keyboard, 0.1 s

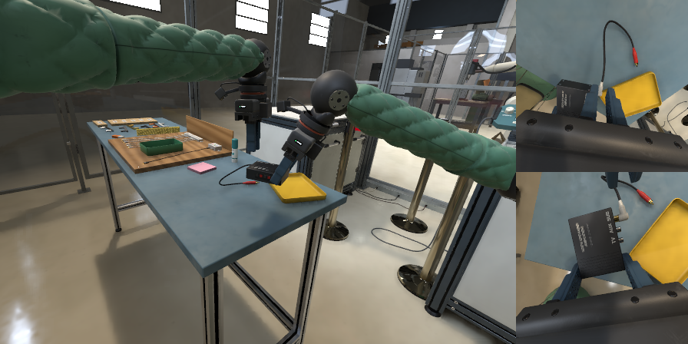R 67 208 520, -39 90 18, 42 0 91, 65. L -3 167 605, 6 100 -2, 41 0 91, 14. Camera 323, 2 37 93, 100 -5 0

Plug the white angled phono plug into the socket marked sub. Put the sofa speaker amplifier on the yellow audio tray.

R> d6 f2 w8 e2 x10 L> a10 r8 w5 z26
